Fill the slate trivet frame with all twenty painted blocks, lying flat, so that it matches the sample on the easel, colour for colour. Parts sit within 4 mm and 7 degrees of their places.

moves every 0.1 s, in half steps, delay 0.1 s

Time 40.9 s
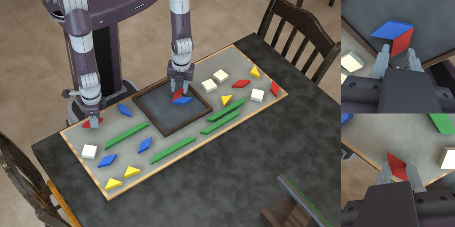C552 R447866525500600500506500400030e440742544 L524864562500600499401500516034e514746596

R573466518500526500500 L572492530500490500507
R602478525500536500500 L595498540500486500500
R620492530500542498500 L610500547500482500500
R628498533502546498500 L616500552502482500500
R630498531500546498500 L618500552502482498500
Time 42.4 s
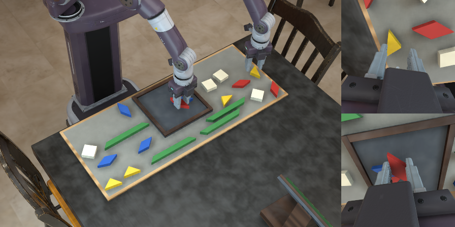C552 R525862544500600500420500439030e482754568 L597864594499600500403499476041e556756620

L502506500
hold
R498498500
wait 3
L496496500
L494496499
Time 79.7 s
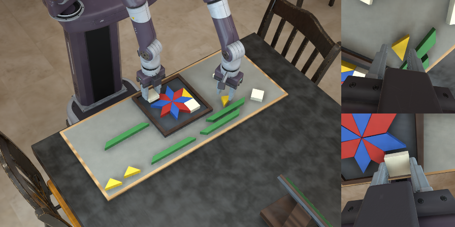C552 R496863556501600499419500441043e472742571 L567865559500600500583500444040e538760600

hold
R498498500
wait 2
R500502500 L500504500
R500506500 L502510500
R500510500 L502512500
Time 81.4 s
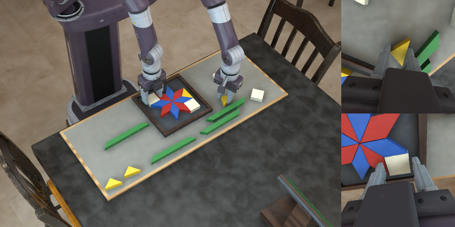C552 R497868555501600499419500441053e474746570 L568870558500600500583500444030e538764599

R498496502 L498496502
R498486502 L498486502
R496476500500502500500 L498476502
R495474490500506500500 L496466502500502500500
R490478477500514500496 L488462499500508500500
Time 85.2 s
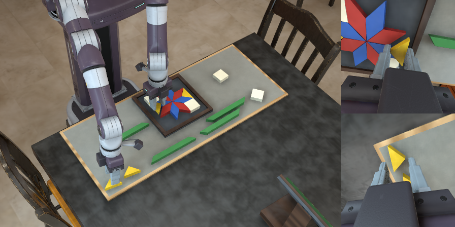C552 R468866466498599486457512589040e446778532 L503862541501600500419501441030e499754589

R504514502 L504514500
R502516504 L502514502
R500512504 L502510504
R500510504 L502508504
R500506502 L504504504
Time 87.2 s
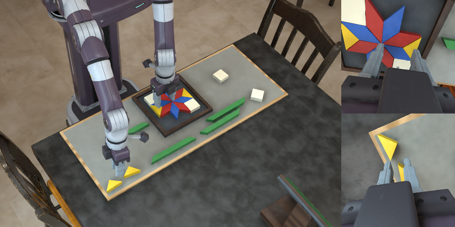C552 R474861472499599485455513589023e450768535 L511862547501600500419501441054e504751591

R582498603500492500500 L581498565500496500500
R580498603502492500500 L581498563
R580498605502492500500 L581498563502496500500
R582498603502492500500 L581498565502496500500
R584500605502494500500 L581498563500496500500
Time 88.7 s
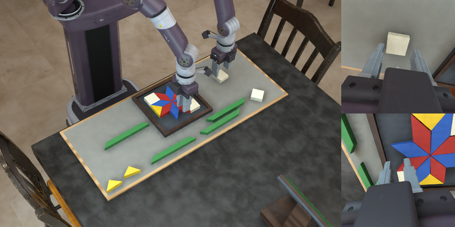C552 R527862540500599485441512580023e483756571 L565864589499600500425499434054e541746613

hold
hold
R498498502
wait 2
R496500500 L496498500
L494498499
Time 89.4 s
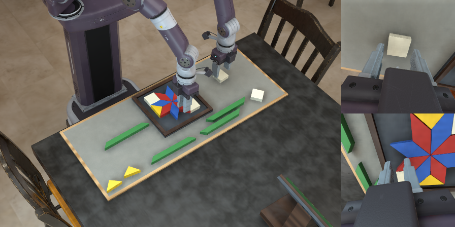C552 R527863540499599485441512580023e484757572 L565865589500600500425500434054e541747613

R496498500
R496498500
L498498500
hold
L500502500
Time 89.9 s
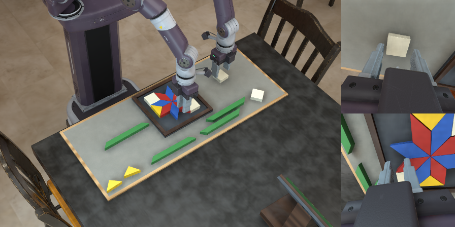C552 R527864540500599485441512580023e483757571 L565865589500600500425500434054e541747613

L500510500500498500500
L502516500
L502516500
L498512500
L498506500
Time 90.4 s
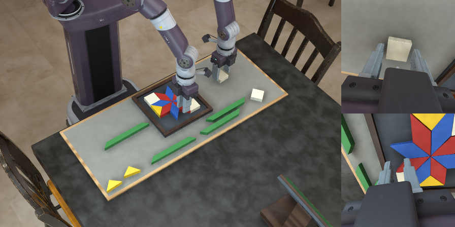C552 R527864540500599485441512580023e483757571 L565869589500600500425500433054e542750612

L498504500
hold
L498500500500500500482
hold
hold
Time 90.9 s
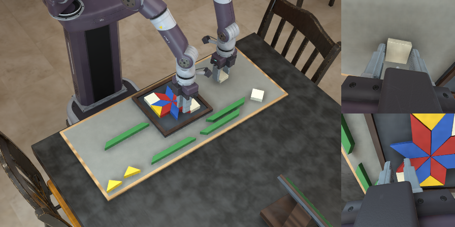C552 R527864540500599485441512580023e483757571 L565870588500600500425500433049e542751612

hold
R494494496500500500506 L498492502
R487490487 L498480502
R476488474500500500512 L496470500500500498504
R460492454 L492464499
R443498435500500498506 L482462497500502500500
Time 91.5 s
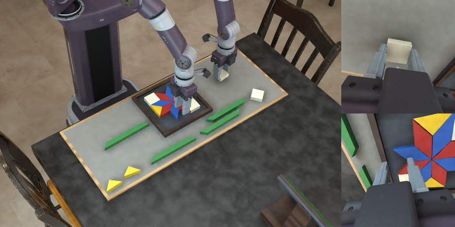C552 R525862537499599485441512580035e482756570 L565867588500600500425500433043e541748613

R429498414500498498500 L471460490
R420498403 L455468484500502500500
R414498398 L443482481500504500500
R414500400 L438494479
R416498401498498502500 L436500479500504502500
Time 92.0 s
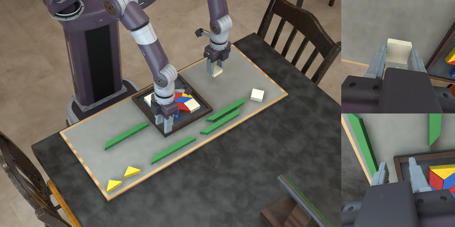C552 R507862515501599486440512579041e471755556 L557859585501600500424501435043e534741612

R418498401 L438498479500504502500
R416498401 L438498479500504500500
R416498401498500500500 L436498479500504500500
R416498399 L436500479500506502500
R422498405498498500500 L438498479
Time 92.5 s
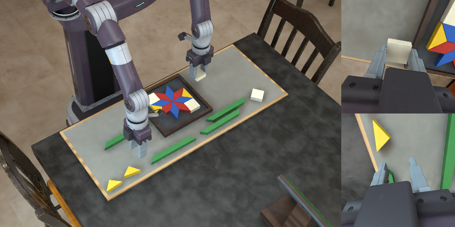C552 R488862490500599485440512579041e457760541 L542859579501600500422501437043e524739607

R431500416 L438498479500504502500
R443504433 L441500481500504500500
R458506452 L447502484500504500500
R474508470 L457506486
R489510487 L469508491500502502500
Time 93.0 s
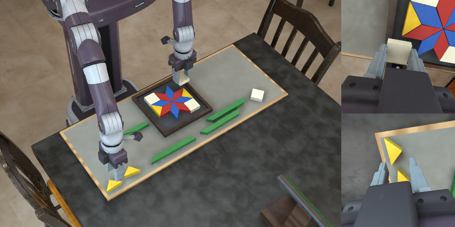C552 R470863468501599485439512578041e446773532 L526859573501600501420501441043e514739602

R498510498498500500500 L480510494
L490510499
L498508502
L500504502
hold
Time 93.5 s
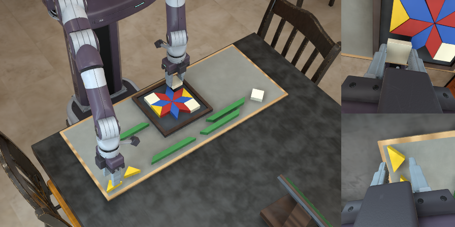C552 R468866465501599485439513578041e445777532 L519862571500600501419501441043e511742600

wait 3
L502498502
R502496504 L504498504
hold
R502496504
hold
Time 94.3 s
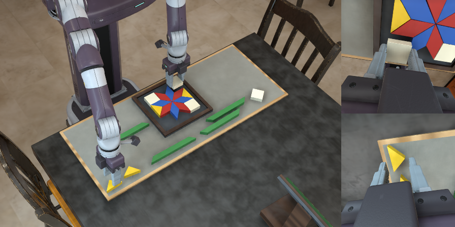C552 R468865465501599484439513578041e445777532 L520862571500600501419501441043e511742600

hold
R500504500500498500500 L502504500498502500500
R498512500 L504510500
R498518500500496500500 L502512500
R500516498 L500512502
R500514500 L500510500
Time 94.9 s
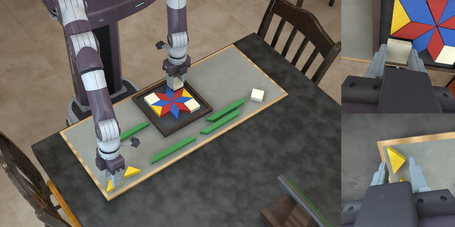C552 R468867464501599485438513577041e445780531 L520864571500600500418500442043e512744599

R498512502 L500508498
R500508502 L500506496
R500504504 L500502496
R500500504 L500500498
R500500504498500500482 L500500502500500500510
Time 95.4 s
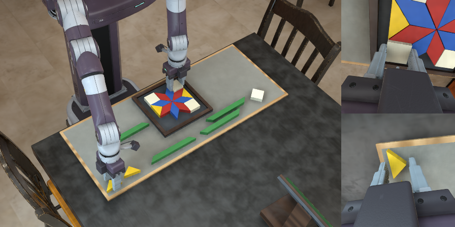C552 R468871464501599485437513577041e445785532 L520867570500600500418500442043e512746598

L500500504500500500504
hold
hold
L500496502
R500494504 L500488502
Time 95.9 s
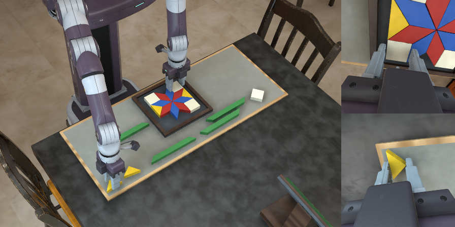C552 R468872464501599484437513577030e445785532 L520867570500600500418500442047e512746598

R498490506 L502478502
R491488515 L514474501500498500500
R482488529 L528478500500494500505
R472490544 L548486498500488500500
R465494553 L570494498500482500500
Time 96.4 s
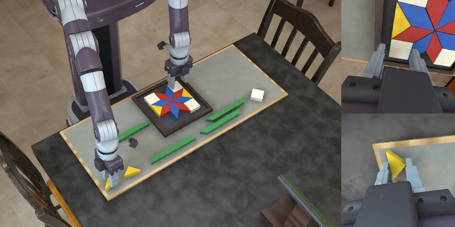C552 R467871465502599484437514577030e444777532 L522863569500600500419500441049e513743600

R468500549 L593498496500476500500
R477504538 L611500495500470498500
R486506525 L619500494500468498500
R493506511 L621500494498470498503
L621498494498470498500
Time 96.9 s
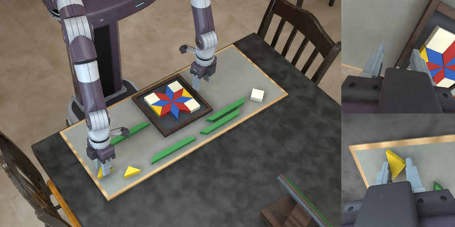C552 R459871477501599484437514577030e442766534 L548862568500600501435500424052e528747602

R498500504500500500511 L621498494500470498500
L619500494500470498500
L619500494498470498500
L609502493498472498500
R500496502 L593504496498476498500
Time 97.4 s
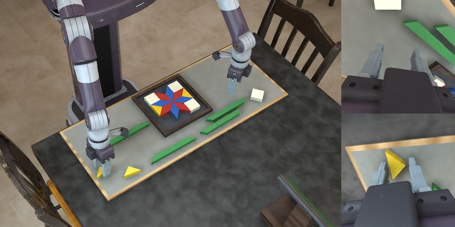C552 R458872477501599484437513577041e442766534 L580862566500600500458500409055e544759606

R500490502 L570508498498482496500
R500484502502500500500 L548508498500486496500
R498480502506500501500 L526510498500492498500
R496480500508500501500 L512512499
R496482502514500501500
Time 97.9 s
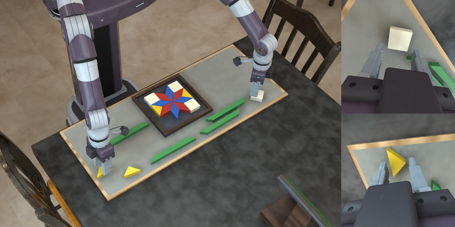C552 R459870477501599485437512577041e441764534 L596864566501600500472501404055e552773607

R496484504518500502500
R496490504516500501500
R496494502512500501500
R498496502508500501500
hold
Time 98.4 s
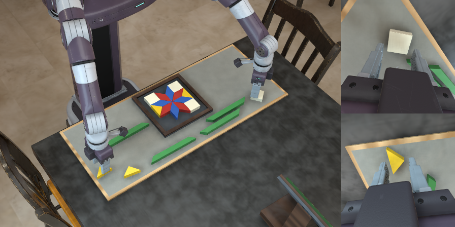C552 R458866477500600498437501578041e441768532 L597865565501600500472500404055e552774607

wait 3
R498498502
L498498502
R498500502 L496498502
hold
hold
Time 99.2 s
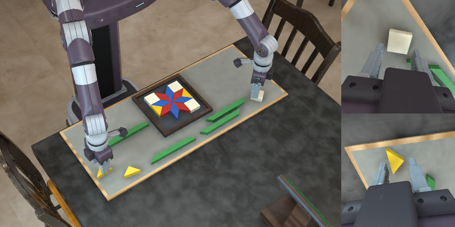C552 R458866477500600500437500578041e440769531 L597865565501600500472500404055e552774607

hold
R500504500500498500500
R502512498
R502516500
R502514502
R500510502
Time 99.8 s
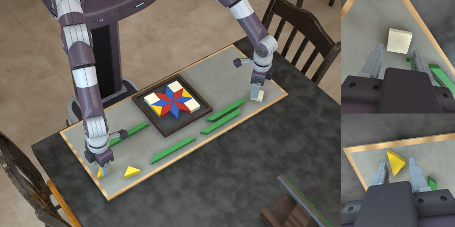C552 R458868476500600500436500577041e441772531 L597865565501600500472500404055e552774607

R500506502
hold
R500500502498500500482
hold
hold
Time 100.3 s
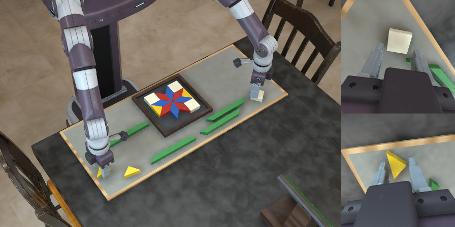C552 R458871476500600500436500577036e441773531 L597865565501600500472500404055e552774607

hold
R500496502
R500486502
R500474502500498500504
R499466506500496500500
R503462510500492500500
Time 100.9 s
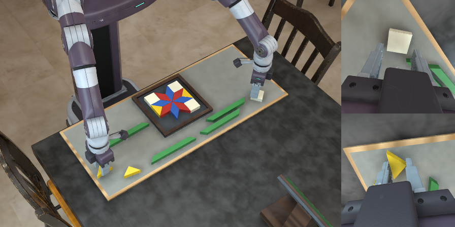C552 R458869476500600499436500577030e441771531 L597865565501600500472500404055e552774607

R512460525502478500500
R521464542502462500500
R529478557502446500500
R537490567502434500500
R540498572502430498500
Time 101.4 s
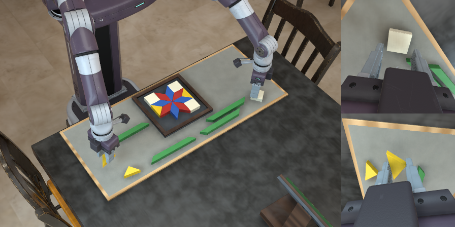C552 R461861482500600499422500562030e443758535 L597865565501600500472500404055e552774607

R540498572502430498500
R538498571500430500500
R538498573500430500500
R538498573502430500500
R538498571502430500500
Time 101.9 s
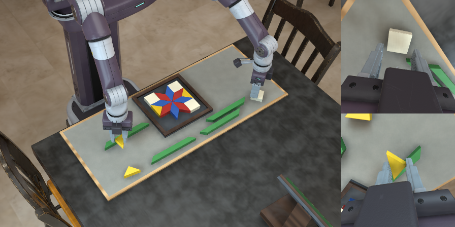C552 R473860503500600499400500496030e451749543 L597865565501600500472500404055e552774607

R538500569502430498500
R540500572500430498500
R538500571500430500500
R538498571502430500500
R538498571502430500500
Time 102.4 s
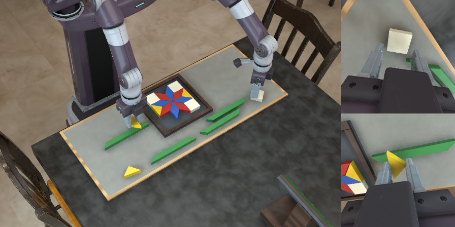C552 R483860522501600499423500436030e459744553 L597865565501600500472500404055e552774607

R538498571500432498500
R538498571500432498500
R538498569502430498500
R538500571502430500500
R538500571500430500500
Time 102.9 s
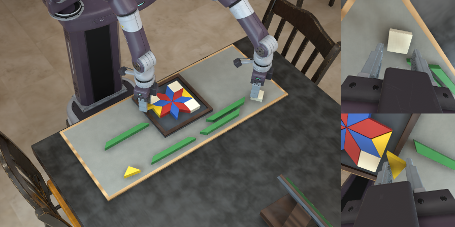C552 R493860541501600500477500403030e466741563 L597865566501600500472500404055e552774607

R538498571500430498500
R538498569500432498500
R535502563500438498500
R530504555500446500500
R521506542502460500500
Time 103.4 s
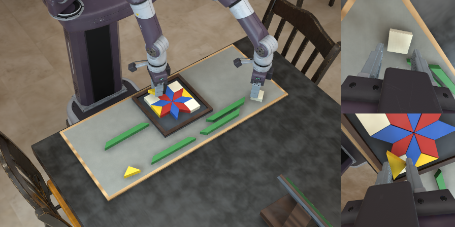C552 R503860559501600500539499408030e474741575 L597865566501600500472500404055e552774607

R514508529502472498500
R507510517500484498500
R501510506
R500506502500498500500
R498502500
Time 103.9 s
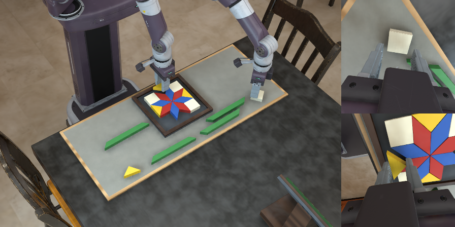C552 R506863566501600500559500419030e477743579 L597865566501600500472500404055e552774607

hold
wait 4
R496498500
hold
hold
hold
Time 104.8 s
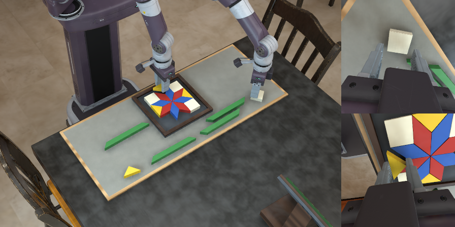C552 R506863565501600500559500419030e477743578 L597865566501600500472500404055e552774607

R498502498 L500504500
R500508498 L500510500
R500512498 L498512500
R500512500 L498510500
R498510500 L498510502
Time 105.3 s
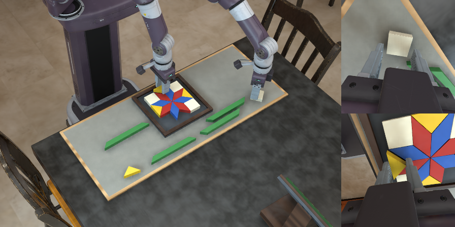C552 R507865565501600501559500419030e478745578 L597867565501600500472500404055e552777607

R498508498 L498508502
R500504498 L498504500
R502502498 L498502500
R500502498
R498502500500502500510 L498500502500498500481
